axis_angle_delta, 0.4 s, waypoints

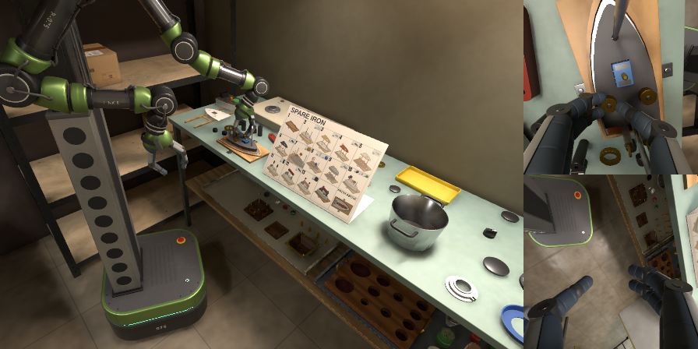R 162 -217 164, 31 1 -95, 95 4 31, 49, tips 0 -34 146, 12 32 147, -12 32 147. L 506 141 55, 0 0 -100, -99 -11 0, 11, tips 0 15 145, 12 -14 146, -12 -14 147. Base. Camera 152 -1129 775, 27 76 -59, 95 -31 4

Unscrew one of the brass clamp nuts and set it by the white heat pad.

right position: 0.0 0.0 0.0; rotation: 0.96 0.30 0.01 0.1; gripper: 5.0; thumb: 0.0 0.0 0.0; index: 0.0 0.0 0.0; middle: 0.0 0.0 0.0
left position: 0.1 -0.1 0.0; rotation: 0.00 0.00 1.00 53.4; gripper: 0.0; thumb: 0.0 -1.5 -0.6; index: 0.0 1.0 -0.4; middle: 0.0 1.2 -0.4
base: 0.0 -0.1 0.0
